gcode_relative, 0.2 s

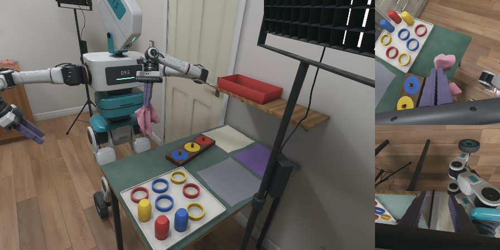R 218 -442 158, 8 54 -83, -99 15 0, 50. L 351 22 282, 39 -32 -86, -80 -59 -14, 2. Base. Camera 1251 -425 723, -69 55 -48, 59 80 8

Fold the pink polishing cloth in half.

T1 G91 G1 X18.5 Y13.7 Z0.3 A-1.0 B0.2 C0.7 S50.2
T2 G91 G1 X9.0 Y-3.4 Z-13.3 A-2.9 B3.4 C6.1 S0.6
